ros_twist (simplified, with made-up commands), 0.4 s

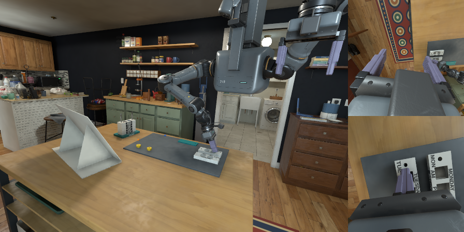R 285 26 38, -13 40 -91, 96 29 0, 0. L 542 374 470, 0 0 -100, 0 -100 0, 94. Base. Camera 1086 425 432, -72 -66 -23, -68 73 5

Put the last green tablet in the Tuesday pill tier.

right_twist: {linear: {x: 0.006, y: -0.002, z: 0.000}, angular: {x: 0.00, y: 0.00, z: 0.00}}
right_gripper: {position: 0.000}
left_twist: {linear: {x: 0.000, y: 0.000, z: 0.000}, angular: {x: 0.00, y: 0.00, z: 0.00}}
left_gripper: {position: 0.094}
cmd_vel: {linear: {x: 0.000, y: 0.000}, angular: {z: 0.000}}
